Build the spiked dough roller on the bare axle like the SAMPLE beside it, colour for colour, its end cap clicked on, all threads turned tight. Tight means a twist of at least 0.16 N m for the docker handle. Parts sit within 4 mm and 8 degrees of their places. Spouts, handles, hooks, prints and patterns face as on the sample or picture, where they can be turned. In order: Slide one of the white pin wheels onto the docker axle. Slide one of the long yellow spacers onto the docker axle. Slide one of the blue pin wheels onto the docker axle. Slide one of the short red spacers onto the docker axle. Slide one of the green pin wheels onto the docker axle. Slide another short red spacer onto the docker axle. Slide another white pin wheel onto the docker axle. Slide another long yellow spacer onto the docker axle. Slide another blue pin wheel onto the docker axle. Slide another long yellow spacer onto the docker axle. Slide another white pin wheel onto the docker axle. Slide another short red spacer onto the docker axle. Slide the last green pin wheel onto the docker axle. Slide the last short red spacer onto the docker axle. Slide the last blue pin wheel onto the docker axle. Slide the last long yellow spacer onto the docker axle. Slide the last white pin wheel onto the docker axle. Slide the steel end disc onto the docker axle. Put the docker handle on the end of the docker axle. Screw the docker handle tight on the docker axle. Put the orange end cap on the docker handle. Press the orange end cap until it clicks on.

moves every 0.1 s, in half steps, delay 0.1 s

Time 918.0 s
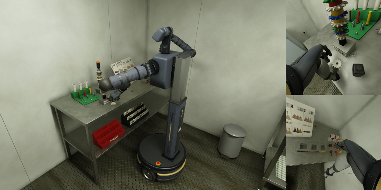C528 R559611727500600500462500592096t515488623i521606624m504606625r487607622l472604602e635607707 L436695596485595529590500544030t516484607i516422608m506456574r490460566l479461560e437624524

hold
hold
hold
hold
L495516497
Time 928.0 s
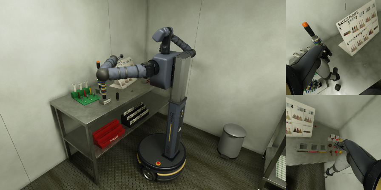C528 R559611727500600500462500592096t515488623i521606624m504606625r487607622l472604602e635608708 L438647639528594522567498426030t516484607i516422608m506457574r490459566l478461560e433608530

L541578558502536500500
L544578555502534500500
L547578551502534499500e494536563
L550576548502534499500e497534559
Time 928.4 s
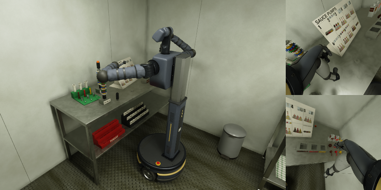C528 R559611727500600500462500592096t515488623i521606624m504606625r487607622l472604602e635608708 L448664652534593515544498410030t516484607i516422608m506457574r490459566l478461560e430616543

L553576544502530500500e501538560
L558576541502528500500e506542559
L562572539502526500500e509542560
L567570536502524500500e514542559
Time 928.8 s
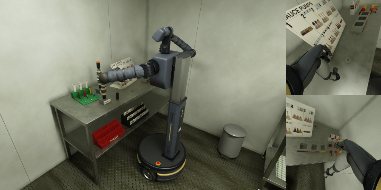C528 R559611727500600500462500592096t515488623i521606624m504606625r487607622l472604602e635607707 L460682662537593507520499402030t516484607i516422608m506457574r490459566l478461560e430625557

L561558528502518500500e514536549
L547540518500512500500
L529524509500506500500
L516512504
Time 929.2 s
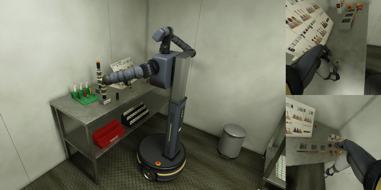C528 R559611727500600500462500592096t515488623i521606624m504606625r487607622l472604602e635607707 L473694668537593502505500400030t516484607i516422608m506457574r490459566l478461560e433632568

L508506500500502498500
hold
L500500500500500500500
hold
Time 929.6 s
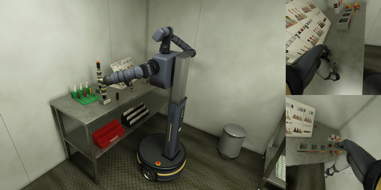C528 R559611727500600500462500592096t515488623i521606624m504606625r487607622l472604602e635607707 L476696669538592501504500400030t516484607i516422608m506457574r490459566l478461560e433634570

hold
hold
L499516504t500498500i500502500r500500499
L496532509t500495499i501504499m500500498r500500498l501500498
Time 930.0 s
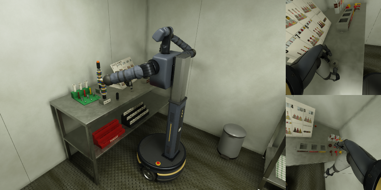C528 R559611727500600500462500592096t515488623i521606624m504606625r487607622l472604602e635607707 L476697669538593501504500400030t516484607i516422608m506457574r490459566l478461560e433634570

L496540509t500498500i500502500m500500499r500500499l501500500
L499540506t500501500i500499500m500500501r500500501
L500532502501500502500i500499500m500500501l500500501
L500522500i500499500
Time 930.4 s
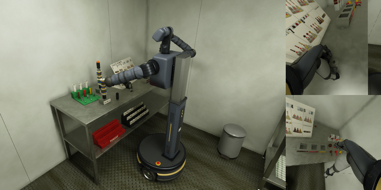C528 R559611727500600500462500592096t515488623i521606624m504606625r487607622l472604602e635607707 L475705671538593501504500400027t516482607i516423607m506457574r490460566l479461559e436638572

L500512500
hold
R500500500 Lt499500500
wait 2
Lt500491500i501508501
L500500500t500488500i501512501
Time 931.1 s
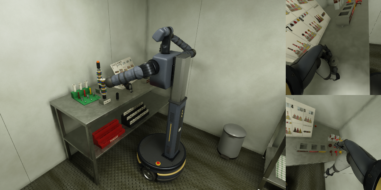C528 R559611727500600500462500592096t515488623i521606624m504606625r487607622l472604602e635607707 L475707671537593502504500400028t517483607i516423607m506457574r490459566l479461560e436639572

Li501511500
Lt500498499i500502498m500500499r500500499l500500499
Lt500493496i501507495m500500497r500500497l501500497
Lt500488494i502511493
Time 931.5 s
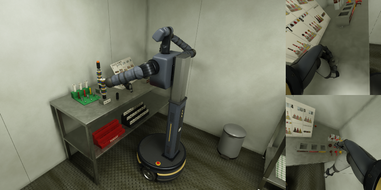C528 R559611727500600500462500592096t515488623i521606624m504606625r487607622l472604602e635607707 L475707671537593502504500400019t517477607i517430608m506457574r490459566l479461559e436639572

Lt500493497i501507497m500500497r500500497
Lt500494499i501506499m500500497r500500497l501500497
Lm500500497
Lt500494498m500500497r500500497
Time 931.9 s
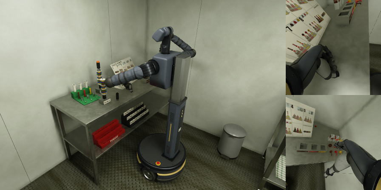C528 R559611727500600500462500592096t515488623i521606624m504606625r487607622l472604602e635607707 L475707671537593502504500400018t517477606i517430607m506456570r490460562l479461556e436640572

Lm500500497r500500497l500500498
L500496500
L498490500m500500497r500499497l500499498
L495476495t500493498i501507498m500500497
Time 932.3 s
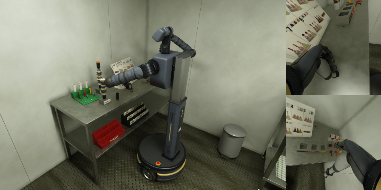C528 R559611727500600500462500592096t515488623i521606624m504606625r487607622l472604602e635607707 L475707671537593502504500400018t517476606i517430608m506456566r490460559l479461553e436639572

L493456488500502500500
L483438477500504500500m500499498r499499499l500499499
L472426464498506500500
L462418455500508498500t500492497i501507497m500499499r500499499l500499499
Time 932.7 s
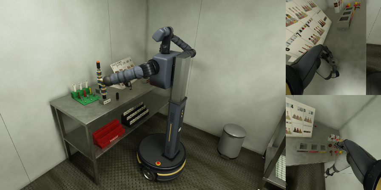C528 R559611727500600500462500592096t515488623i521606624m504606625r487607622l472604602e635607707 L472696667537593501502500400018t517476607i517431608m506456563r490459557l479460552e434635568

L458418452500510498500r500499499l500499499
L457420452500510500500t500491497i501509496e487452447
L457422450498512500500t501489497i502510496r500499499
L455424451498512500500t501488496i502512495
